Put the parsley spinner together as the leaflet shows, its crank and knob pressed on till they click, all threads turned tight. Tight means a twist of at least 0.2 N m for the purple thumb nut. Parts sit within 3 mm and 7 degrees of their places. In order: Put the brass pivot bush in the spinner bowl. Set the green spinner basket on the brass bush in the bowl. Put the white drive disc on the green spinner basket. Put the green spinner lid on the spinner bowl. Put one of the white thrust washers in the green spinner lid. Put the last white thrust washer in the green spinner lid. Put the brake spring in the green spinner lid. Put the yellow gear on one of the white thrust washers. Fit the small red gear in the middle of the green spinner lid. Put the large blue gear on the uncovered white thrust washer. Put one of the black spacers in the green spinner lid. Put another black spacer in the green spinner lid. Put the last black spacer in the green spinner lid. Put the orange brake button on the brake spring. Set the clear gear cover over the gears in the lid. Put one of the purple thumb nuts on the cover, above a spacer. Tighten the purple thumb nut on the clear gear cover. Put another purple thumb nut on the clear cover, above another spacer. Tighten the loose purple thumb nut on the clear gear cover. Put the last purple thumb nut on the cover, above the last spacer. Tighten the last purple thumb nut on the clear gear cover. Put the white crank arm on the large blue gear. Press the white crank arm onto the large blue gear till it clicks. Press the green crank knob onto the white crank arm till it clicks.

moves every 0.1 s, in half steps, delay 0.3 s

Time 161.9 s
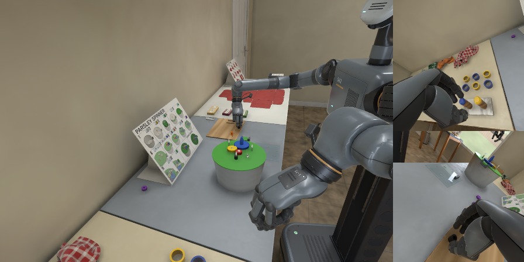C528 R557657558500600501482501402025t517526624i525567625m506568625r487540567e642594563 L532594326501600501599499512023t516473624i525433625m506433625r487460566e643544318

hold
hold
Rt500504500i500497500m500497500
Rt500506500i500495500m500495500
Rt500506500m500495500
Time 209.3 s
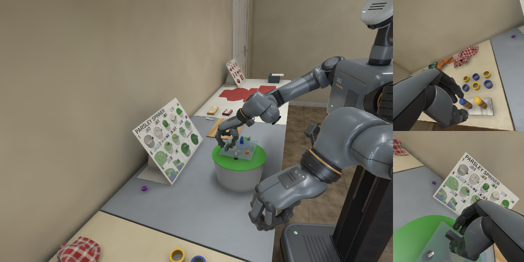C528 R523621443496600501408496539022t516528623i525566624m506566624r487540566e590599509 L532594326501600501599499512023t516473624i525433625m506433625r487460566e643544318

R506504542501464498500
R508506541501464498500i500502500
R507504540498464499500i500501500
R507504540498464499500e534494561
R507504540501464498500
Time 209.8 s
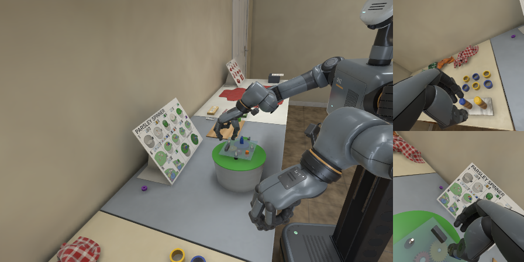C528 R524617452497600501401496513036t516521623i526573625m506573625r487540567e594598523 L532594326501600501599499512023t516473624i525433625m506433625r487460566e643544318

R506504542501464498500
R506504542498464499500
R507506540499464497500
R507508540501464498500
R507512540500464500500
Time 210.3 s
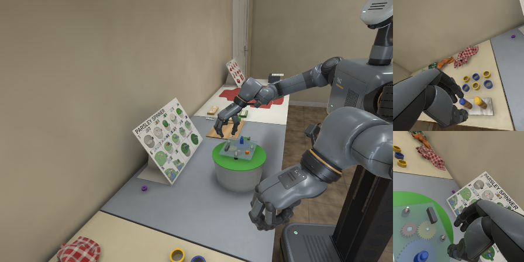C528 R526618462497600500402497479037t516520624i526574625m506573625r487540567e603597538 L532594326501600501599499512023t516473624i525433625m506433625r487460566e643544318

R506518542501464498500
R506524542501464498500
R507532540501464498500
R507540540500464500500
R506550542500464500500
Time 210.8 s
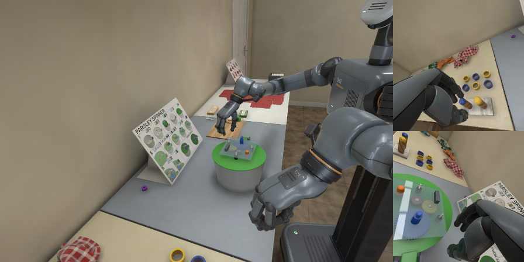C528 R528621473499600499415498447037t516520624i526574625m506573625r487540567e612595548 L532594326501600501599499512023t516473624i525433625m506433625r487460566e643544318

R507562540501464498500
R507570540501464498500
R507570540501464498500
R507568538500464500500
R504560535500468500500
